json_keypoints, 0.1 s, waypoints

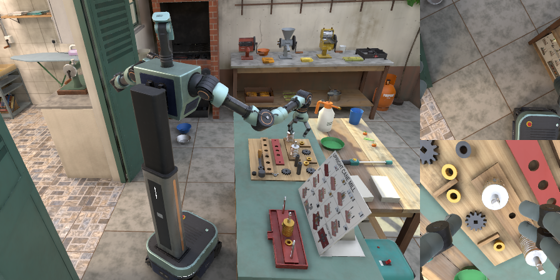R 492 -587 198, 0 0 -100, 2 100 0, 57, tips 0 -38 145, 12 37 146, -12 37 146. L 541 488 311, 44 0 -90, 0 -100 0, 126, tips 0 75 145, 12 -74 147, -12 -74 147. Base. Camera -1011 -999 1100, 69 49 -53, 56 -83 -4
{"right": {"points": [491.6, -587.6, 317.8, 491.4, -625.9, 197.7, 492.6, -548.7, 197.9], "thumb": [0.0, -37.5, 145.2], "index": [11.5, 36.6, 146.3], "middle": [-11.5, 37.0, 146.3]}, "left": {"points": [488.0, 487.9, 418.9, 540.7, 414.7, 311.3, 540.8, 560.8, 311.1], "thumb": [0.0, 75.1, 145.4], "index": [11.5, -74.1, 146.5], "middle": [-11.5, -74.1, 146.5]}, "base": [0.0, 0.0, 0.000]}

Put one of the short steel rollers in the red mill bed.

{"right": {"points": [501.8, -581.8, 288.0, 500.2, -619.7, 167.7, 502.0, -542.1, 168.2], "thumb": [0.0, -37.7, 145.2], "index": [11.5, 36.9, 146.4], "middle": [-11.5, 37.3, 146.3]}, "left": {"points": [489.2, 489.0, 417.5, 541.8, 415.7, 309.8, 541.9, 561.8, 309.4]}, "base": [-0.1, 0.2, 0.000]}
